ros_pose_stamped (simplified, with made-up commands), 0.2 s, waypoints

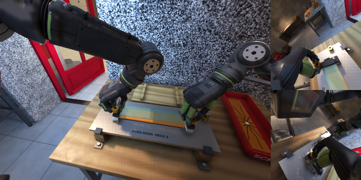R 374 -128 138, 0 1 -100, -43 90 1, 19, tips 15 28 124, 24 62 125, 6 61 125, -10 43 56, -22 41 51. L 373 141 137, -1 1 -100, 14 -99 -1, 19, tips 15 -29 124, 24 -63 126, 7 -62 125, -10 -42 56, -22 -41 51. Base. Camera 108 15 430, 79 15 -60, 18 -98 0
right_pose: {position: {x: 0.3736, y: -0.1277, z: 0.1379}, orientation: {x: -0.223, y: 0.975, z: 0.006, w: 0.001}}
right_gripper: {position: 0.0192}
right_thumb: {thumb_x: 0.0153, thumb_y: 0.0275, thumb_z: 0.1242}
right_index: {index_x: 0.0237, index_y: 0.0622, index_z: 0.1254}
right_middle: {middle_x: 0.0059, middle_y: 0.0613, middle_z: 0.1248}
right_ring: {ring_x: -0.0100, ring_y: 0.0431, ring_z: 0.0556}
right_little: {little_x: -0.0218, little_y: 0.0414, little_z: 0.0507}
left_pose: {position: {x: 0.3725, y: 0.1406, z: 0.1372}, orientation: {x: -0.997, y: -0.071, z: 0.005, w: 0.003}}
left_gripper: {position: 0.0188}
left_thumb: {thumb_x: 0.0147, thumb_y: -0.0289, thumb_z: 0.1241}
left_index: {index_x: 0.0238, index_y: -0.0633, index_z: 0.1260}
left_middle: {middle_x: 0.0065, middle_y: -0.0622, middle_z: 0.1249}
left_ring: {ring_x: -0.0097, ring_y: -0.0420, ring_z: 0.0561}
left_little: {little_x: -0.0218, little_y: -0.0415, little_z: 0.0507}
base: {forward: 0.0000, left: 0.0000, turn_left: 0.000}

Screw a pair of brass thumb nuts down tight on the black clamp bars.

right_pose: {position: {x: 0.3746, y: -0.1278, z: 0.1353}, orientation: {x: -0.070, y: 0.997, z: 0.006, w: 0.002}}
right_gripper: {position: 0.0043}
right_thumb: {thumb_x: 0.0170, thumb_y: 0.0445, thumb_z: 0.1189}
right_index: {index_x: 0.0221, index_y: 0.0525, index_z: 0.1223}
right_middle: {middle_x: 0.0059, middle_y: 0.0563, middle_z: 0.1228}
right_ring: {ring_x: -0.0102, ring_y: 0.0434, ring_z: 0.0554}
right_little: {little_x: -0.0214, little_y: 0.0414, little_z: 0.0507}
left_pose: {position: {x: 0.3730, y: 0.1412, z: 0.1353}, orientation: {x: -0.996, y: 0.083, z: 0.005, w: 0.002}}
left_gripper: {position: 0.0041}
left_thumb: {thumb_x: 0.0174, thumb_y: -0.0457, thumb_z: 0.1192}
left_index: {index_x: 0.0218, index_y: -0.0513, index_z: 0.1221}
left_middle: {middle_x: 0.0063, middle_y: -0.0567, middle_z: 0.1227}
left_ring: {ring_x: -0.0100, ring_y: -0.0414, ring_z: 0.0567}
left_little: {little_x: -0.0214, little_y: -0.0415, little_z: 0.0506}
